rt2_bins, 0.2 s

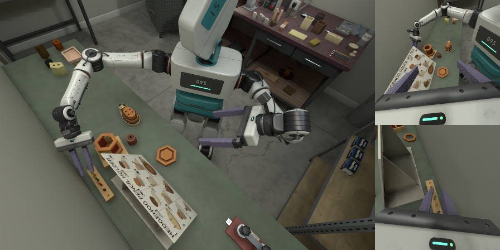R 628 -388 1001, 56 37 -74, 55 -84 0, 27. L 435 79 1266, -11 -79 -60, -97 21 -10, 128. Base. Camera 784 41 1789, -54 -7 -84, -23 97 7

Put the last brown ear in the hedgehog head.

0 132 134 126 128 128 128 200 128 128 128 128 128 128 0 128 128 128
